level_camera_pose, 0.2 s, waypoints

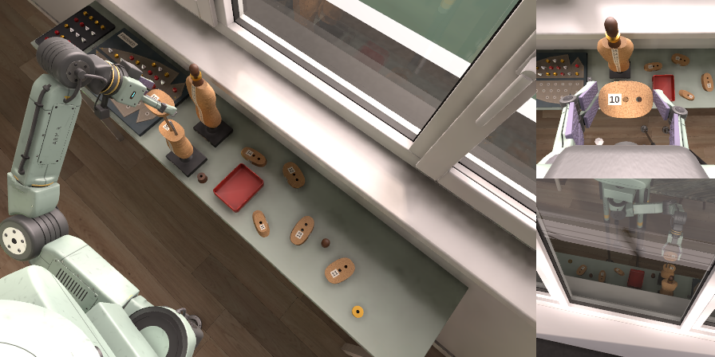R -282 667 503, 33 88 34, 73 -1 -68, 85. Base. Camera 1006, -2 92 40, 100 2 0
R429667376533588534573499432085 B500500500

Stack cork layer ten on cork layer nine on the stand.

R427671378532588535573500432083
